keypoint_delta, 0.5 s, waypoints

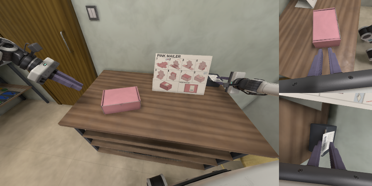R 596 407 580, 12 47 87, 7 -88 46, 23. L -318 310 382, 63 77 15, 23 0 -97, 17. Base. Head -14 43. Camera 1167, 0 68 73, 100 0 0

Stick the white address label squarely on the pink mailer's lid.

R500500499501492505499508497 L500500500 B500500500 E501500
